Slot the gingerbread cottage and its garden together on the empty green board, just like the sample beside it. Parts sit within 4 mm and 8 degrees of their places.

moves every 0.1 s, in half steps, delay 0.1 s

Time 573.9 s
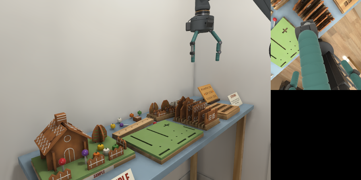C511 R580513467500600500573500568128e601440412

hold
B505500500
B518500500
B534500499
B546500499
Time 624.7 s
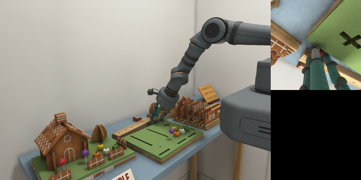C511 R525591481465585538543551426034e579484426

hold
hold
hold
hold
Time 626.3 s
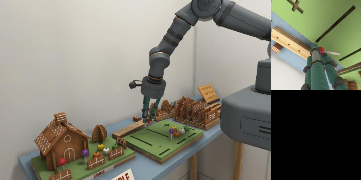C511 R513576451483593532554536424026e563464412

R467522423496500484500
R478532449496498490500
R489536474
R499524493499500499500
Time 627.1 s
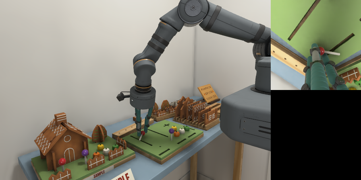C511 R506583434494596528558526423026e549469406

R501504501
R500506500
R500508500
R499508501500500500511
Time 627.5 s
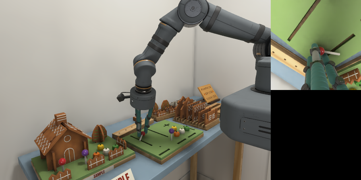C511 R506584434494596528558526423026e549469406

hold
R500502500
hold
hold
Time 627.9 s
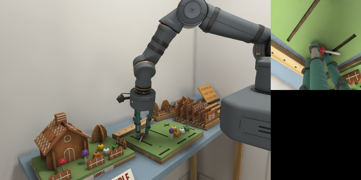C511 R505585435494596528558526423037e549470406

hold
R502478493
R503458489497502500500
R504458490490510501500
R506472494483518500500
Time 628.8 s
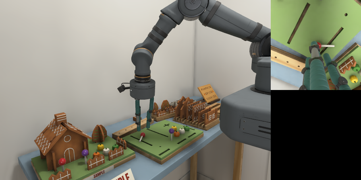C511 R507577433497599514544514411037e551463411

R504500504476526501500
R503502503477524500500
R500504503482518501500
R500506500487512501500
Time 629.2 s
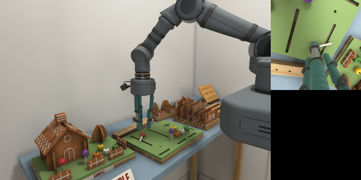C511 R508577434498600497527498404037e551464418

R500504500494506500500
R500502500
hold
hold
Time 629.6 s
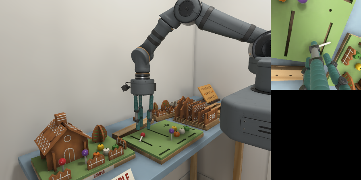C511 R507578434497600491521492403037e551466421

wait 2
R501508499
R501516499
R500526497
R499530499
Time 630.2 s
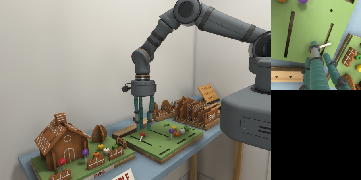C511 R508579433497600491521492403037e551467421

R499532499
R500528497
R500516497
hold
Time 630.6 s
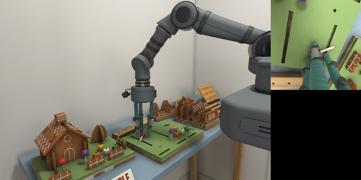C511 R508586433497600491521492403037e548471422

R500500500
R500500500500500500477
hold
hold
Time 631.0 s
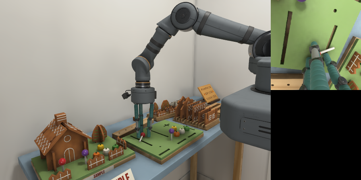C511 R508586433497600491521492403033e548471422

hold
hold
hold
hold
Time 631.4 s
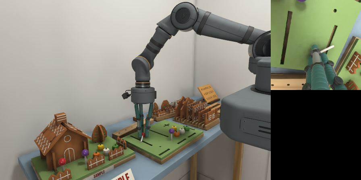C511 R508586433497600491521492403020e548471422

hold
R501486496507502496500
R507470490516502493500
R510464482524504488500
R513468479530506485500
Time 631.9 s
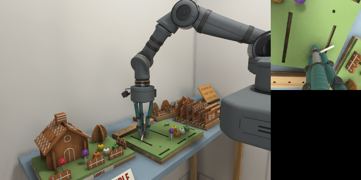C511 R508583432499600497520497402020e548468419

R513472479533506482500
R514474480536504482500
R514474480537506481500
R513476479538506482500e480520433
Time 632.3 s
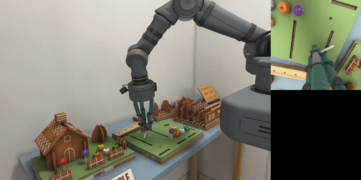C511 R511577428511598519517517403020e545464406

R513480479536506482500e491548436
R514482478536506482500e500564436
R516486476536506482500e494566439
R514490478537506484500e483570442
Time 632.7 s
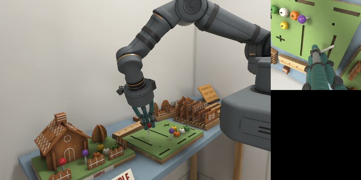C511 R514573424522589540516537409020e543471393

R514496478537506484500e475570446
R514498478536506482500e467572451
R516502476536506482500e461568454
R515506475536506482500e457572455
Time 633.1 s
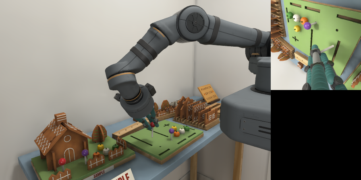C511 R517571419534572561518558421020e539485381

R513508476536504482500
R513510476534504484500
R514510478534506484500
R513512479533506485500
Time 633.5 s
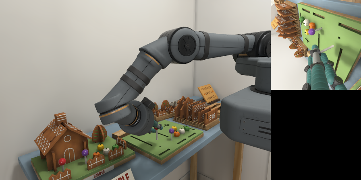C511 R520572414544549575524574437020e529499372

R509518483524504488500
R506522486517502492500e488568484
R504516493e504548496
R504506499501500499500
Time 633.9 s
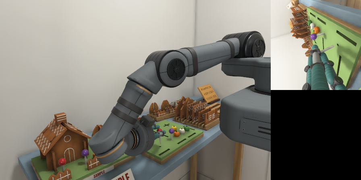C511 R522575410551528582530583453020e522514366

hold
hold
R499504501500500497500
R500508503
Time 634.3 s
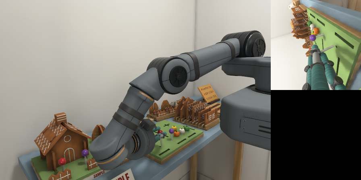C511 R522576409551525582531584455020e522516366

R501512501500500497500
R501514501
R500516500
R500518500e506526503
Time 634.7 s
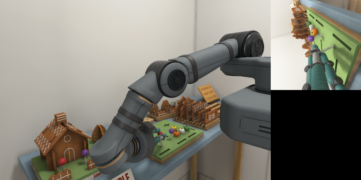C511 R522578410552524582533583455020e521518366

R500520500
hold
hold
hold
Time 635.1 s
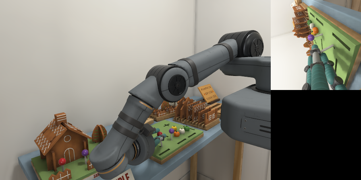C511 R522578410551521583534584458020e521521366

R501504499493504501500
R500492500493506501500
R497490503493510501500
R500492503497514500500
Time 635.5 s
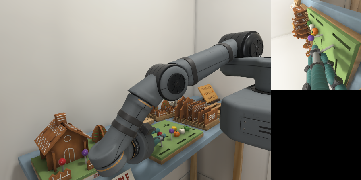C511 R522578410552523582533583455020e521520367

R500496500500516500500
R499498499501516499500
R499498499501514499500
R500498500500514500500
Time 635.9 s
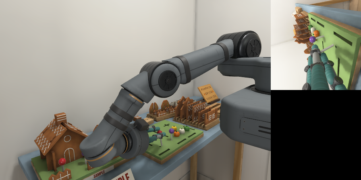C511 R522577410561524575528583451019e517519370

R500498500501516501500
R500498500501516501500
R499500501500514500500
R500500500500512500500
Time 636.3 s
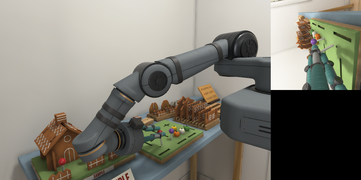C511 R522576410569524569522583449019e512519373

R500500500500508500500
hold
hold
R501500501503502503500
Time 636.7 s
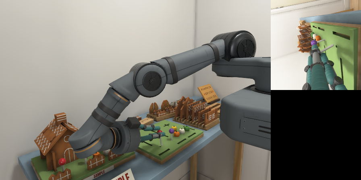C511 R521576410574524563518583448019e509519374

R501500501506504506500
R501502501508504506500
R500502500510504507500
R500502500510504507500
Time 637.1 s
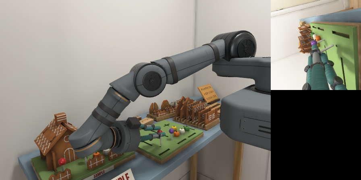C511 R522576410574524563515586450019e509520375

R500502500508502506500
R503502500508502506500
R501502499510504507500
R500502500507504507500
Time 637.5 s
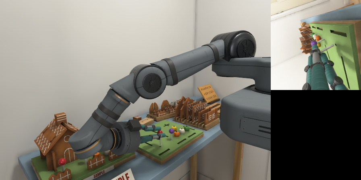C511 R522577410574523563509589456019e510521375

R500502500506504506500
R500500500504502504500
hold
R500500500
